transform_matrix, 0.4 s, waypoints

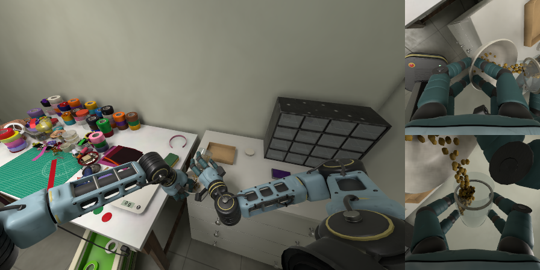R 494 -242 178, 97 -16 -16, 23 67 71, 51, tips 18 -32 130, 19 35 131, -19 36 131, -19 -31 131. L 457 -146 107, 10 -39 -91, 23 -89 40, 0, tips 18 8 130, 19 -7 130, -19 -7 131, -19 8 131. Camera 129 -43 643, 69 -37 -62, -48 -88 0
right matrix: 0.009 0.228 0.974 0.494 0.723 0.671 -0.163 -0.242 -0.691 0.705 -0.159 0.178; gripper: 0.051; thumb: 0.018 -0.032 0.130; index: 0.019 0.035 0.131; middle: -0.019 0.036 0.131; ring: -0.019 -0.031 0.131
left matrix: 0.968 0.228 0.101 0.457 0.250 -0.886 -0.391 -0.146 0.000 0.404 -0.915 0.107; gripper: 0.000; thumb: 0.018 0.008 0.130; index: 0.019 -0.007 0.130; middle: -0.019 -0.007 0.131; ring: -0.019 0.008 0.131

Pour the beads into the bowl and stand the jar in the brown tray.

right matrix: 0.077 0.167 0.983 0.489 0.601 0.779 -0.179 -0.234 -0.795 0.605 -0.040 0.190; gripper: 0.036; thumb: 0.018 -0.010 0.124; index: 0.019 -0.001 0.120; middle: -0.019 0.001 0.120; ring: -0.019 0.003 0.119
left matrix: 0.968 0.228 0.102 0.457 0.250 -0.885 -0.392 -0.146 0.000 0.405 -0.914 0.108; thumb: 0.019 -0.011 0.120; index: 0.017 0.021 0.112; middle: -0.021 0.021 0.113; ring: -0.021 -0.021 0.112
